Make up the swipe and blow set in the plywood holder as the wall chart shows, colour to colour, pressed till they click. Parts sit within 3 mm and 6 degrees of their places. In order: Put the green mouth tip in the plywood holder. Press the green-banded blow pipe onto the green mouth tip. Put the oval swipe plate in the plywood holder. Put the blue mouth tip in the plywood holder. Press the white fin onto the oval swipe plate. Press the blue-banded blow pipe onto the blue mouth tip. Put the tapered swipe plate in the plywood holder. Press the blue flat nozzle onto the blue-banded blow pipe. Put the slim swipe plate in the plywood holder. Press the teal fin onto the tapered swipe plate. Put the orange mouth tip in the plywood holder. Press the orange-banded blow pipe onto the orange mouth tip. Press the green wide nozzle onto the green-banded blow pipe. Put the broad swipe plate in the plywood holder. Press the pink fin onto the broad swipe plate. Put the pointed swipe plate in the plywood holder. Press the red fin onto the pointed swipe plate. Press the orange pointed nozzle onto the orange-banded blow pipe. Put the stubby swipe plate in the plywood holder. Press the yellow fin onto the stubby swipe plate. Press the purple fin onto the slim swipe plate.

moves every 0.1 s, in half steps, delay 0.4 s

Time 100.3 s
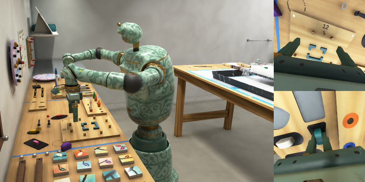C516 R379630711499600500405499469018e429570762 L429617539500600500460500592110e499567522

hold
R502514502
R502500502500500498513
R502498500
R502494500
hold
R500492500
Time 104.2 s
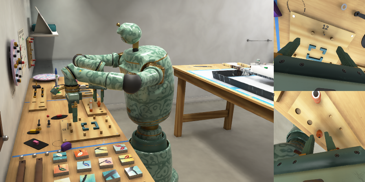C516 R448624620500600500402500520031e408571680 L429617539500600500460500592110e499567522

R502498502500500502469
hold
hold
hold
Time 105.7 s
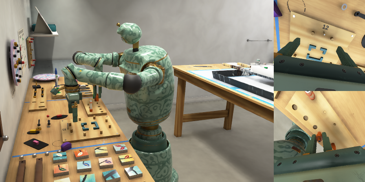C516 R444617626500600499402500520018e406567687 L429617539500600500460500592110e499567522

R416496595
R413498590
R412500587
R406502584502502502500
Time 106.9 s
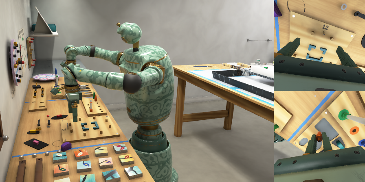C516 R393612680501600499402501521018e418564749 L429617539500600500460500592110e499567522

R447530526
R475520513
hold
R500500502500500500500
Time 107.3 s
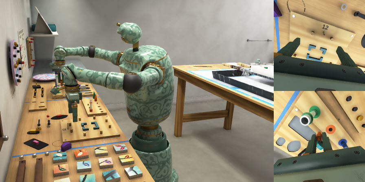C516 R368616695501600498402501521018e417565748 L429617539500600500460500592110e499567522

hold
hold
R500506500
R500512500
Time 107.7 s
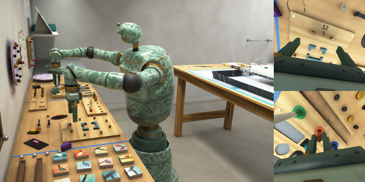C516 R361620698500600500402500521018e416566746 L429617539500600500460500592110e499567522

R500512500
R500510500
R502512500
R502514500
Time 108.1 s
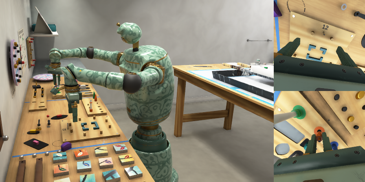C516 R361621698500600500402500521018e415567745 L429617539500600500460500592110e499567522

R500516500
R500516500
R502512500
R502508500
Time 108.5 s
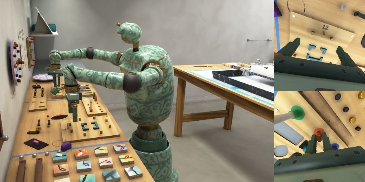C516 R361624698500600500402501521018e415568745 L429617539500600500460500592110e499567522

hold
hold
hold
R500500500
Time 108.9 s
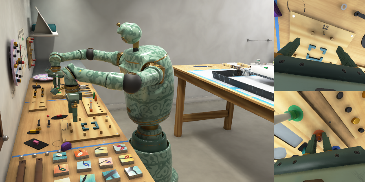C516 R361627698500600500402500521018e415569745 L429617539500600500460500592110e499567522

R500498500500500500513
hold
hold
R502498500
R502494500500500500495
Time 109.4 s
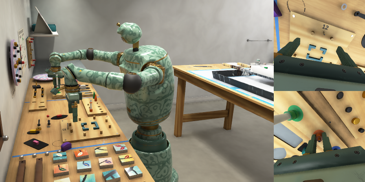C516 R361627698500600500402500521018e415569745 L429617539500600500460500592110e499567522

R502464500
R509434496
R547432479
R588446460
R604462443
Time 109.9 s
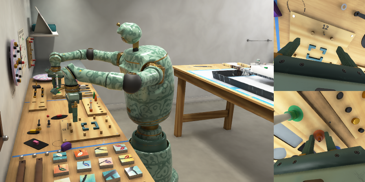C516 R361627698500600500402500521031e415569745 L429617539500600500460500592110e499567522

R607472431
R602480417
R597482410
R588484402
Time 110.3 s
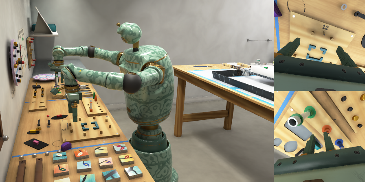C516 R371614693500600500402500521026e417564748 L429617539500600500460500592110e499567522

R583486397
R578488392
R573490389
R567490386
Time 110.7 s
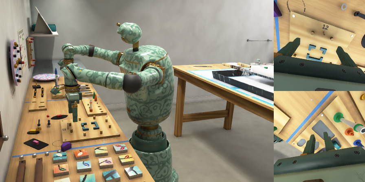C516 R392609677499600500402499521026e415563744 L429617539500600500460500592110e499567522

R566492383
R566492383
R564494383
R566496383
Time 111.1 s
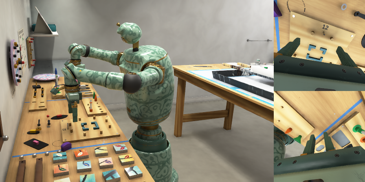C516 R408606654500600501402499521026e407561725 L429617539500600500460500592110e499567522

R568498384
R569502386
R567508396
R556518422496500499500
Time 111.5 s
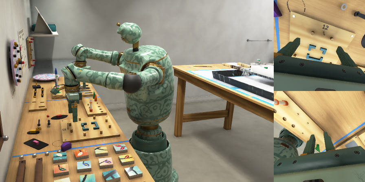C516 R421604629500600501402499521026e405559698 L429617539500600500460500592110e499567522

R539526451
R520518476
R508506491
hold
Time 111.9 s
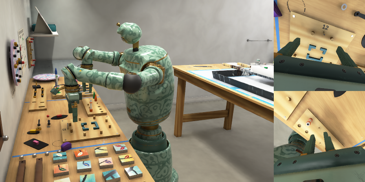C516 R435605606500600501402499521026e412558673 L429617539500600500460500592110e499567522

hold
R498512500
R496526499
R496532499
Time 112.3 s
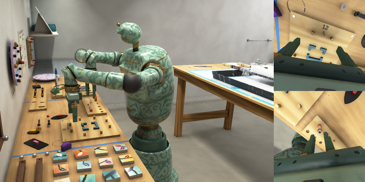C516 R440608599500600500402500521026e415561666 L429617539500600500460500592110e499567522

R498530502
R502522502
R502512500
hold
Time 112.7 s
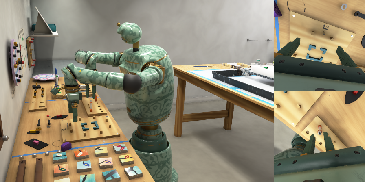C516 R440610599500600500402500521026e415562666 L429617539500600500460500592110e499567522

hold
R502498500500500500474
hold
hold
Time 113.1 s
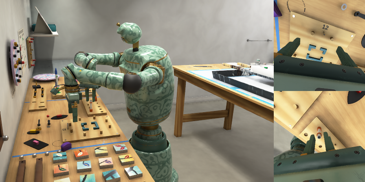C516 R439616599500600500402500521026e414566666 L429617539500600500460500592110e499567522

R500500502
hold
hold
hold
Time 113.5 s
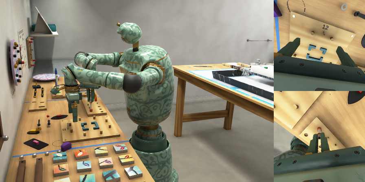C516 R439616599500600500402500521009e414566666 L429617539500600500460500592110e499567522

R502474500
R500452508
R484448546
R467458587502500500500
R454468611e461488604
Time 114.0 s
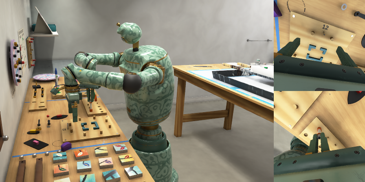C516 R439616599500600500402500521009e414566666 L429617539500600500460500592110e499567522

R446476617
R442482617
R438484616
R435486615
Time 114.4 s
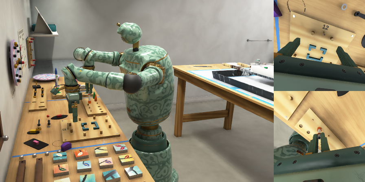C516 R434606611500600500402500521009e411559675 L429617539500600500460500592110e499567522

R431486614
R427488611
R424490606
R420492606
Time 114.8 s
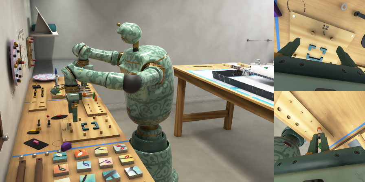C516 R422602636500600500402500521009e405558702 L429617539500600500460500592110e499567522

R417490603502500502500
R411492600
R408494597
R406496594
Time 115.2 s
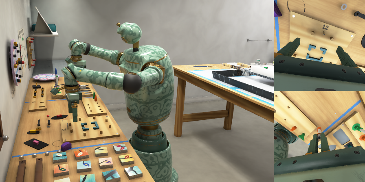C516 R408600656501600500402501521009e409557727 L429617539500600500460500592110e499567522

R403498590
R402502585
R403506580503500503500
R423514563
